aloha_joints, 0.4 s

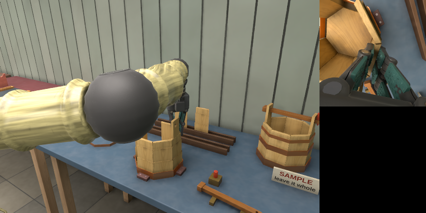R joints 107 49 71 96 100 83 -21, 791 -292 147, 0 -1 -100, 91 -42 0, 8. Torso joints 591. Camera 273 -903 563, 54 75 -37, 80 -59 -3
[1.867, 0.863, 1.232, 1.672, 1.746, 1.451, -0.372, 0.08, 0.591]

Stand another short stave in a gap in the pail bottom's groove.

[1.866, 0.863, 1.232, 1.672, 1.745, 1.451, -0.373, 0.26, 0.591]
